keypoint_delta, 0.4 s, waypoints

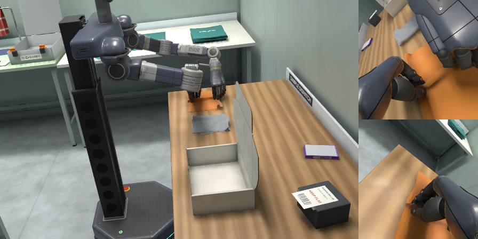R -20 843 1815, 0 100 0, -1 0 100, 2, tips 15 34 125, 21 51 126, 3 51 126, -12 48 122, -28 49 109. L 112 843 1816, 0 100 -1, -1 1 100, 4, tips 16 -34 126, 22 -51 126, 4 -55 126, -12 -47 122, -28 -49 109. Base. Camera 860, -5 47 88, 99 10 0

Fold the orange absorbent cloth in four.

R500500500500500504500500496t505539481i497478489m501488493r500500500l500501500 L500500500500500496500500504t504457479i498519491m500511495r500499500l500500500 B500500500
